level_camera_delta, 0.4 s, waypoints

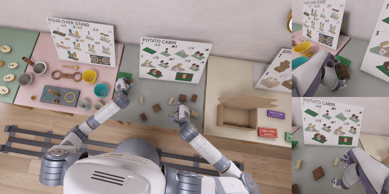R 161 969 184, -41 89 21, 46 0 89, 40, tips 15 9 124, 15 84 125, 6 44 74, -10 40 66, -22 39 59. L -111 1020 373, 40 85 34, 65 0 -76, 27, tips 14 -17 124, 15 -74 125, 7 -44 63, -10 -41 57, -21 -41 52. Base. Camera 1904, 0 96 27, 100 0 0

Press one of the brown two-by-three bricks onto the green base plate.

R500500500500500500499t500500500i501500500m500500499r500500499l501500500 L463487494500439501485t502484498i502516497m500500499r500499499l500499499 B500500500
